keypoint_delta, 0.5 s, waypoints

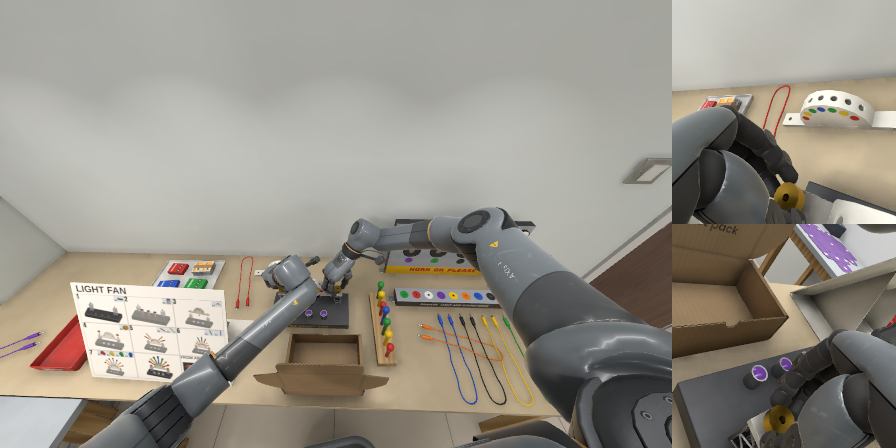R 7 669 419, 0 100 -1, -85 -1 -53, 20, tips 18 29 123, 25 65 124, 6 64 124, -13 42 56. L -183 667 424, 0 100 -1, 76 -1 -64, 20, tips 16 -28 123, 25 -65 124, 6 -64 125, -13 -42 57. Base. Camera 782, 0 67 74, 100 0 0

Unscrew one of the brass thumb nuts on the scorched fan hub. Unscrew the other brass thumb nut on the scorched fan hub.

R499497499521500471477501532t499492500i501508500m500509500r500499506 L501498501475500469521500530t501509500i501494500m500491500r500501505 B500500500
